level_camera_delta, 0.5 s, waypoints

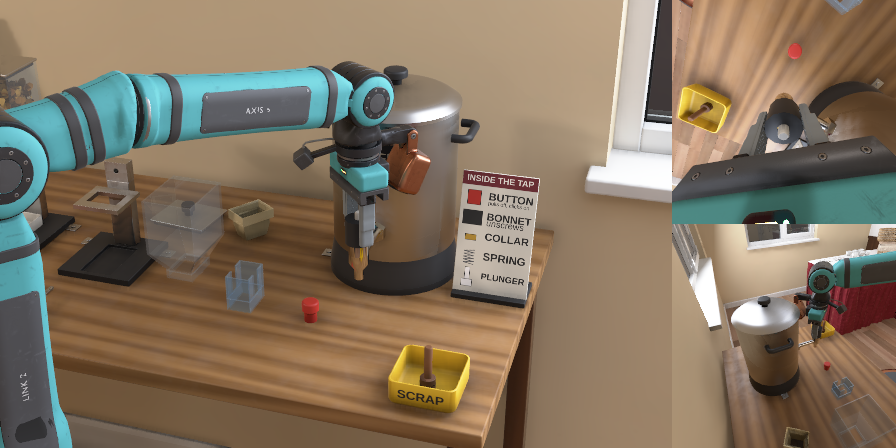R 22 769 1474, 0 100 0, -42 0 91, 42. Base. Camera 1731, -1 46 89, 100 2 0

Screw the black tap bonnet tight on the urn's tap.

R500499500500616500490 B500500500
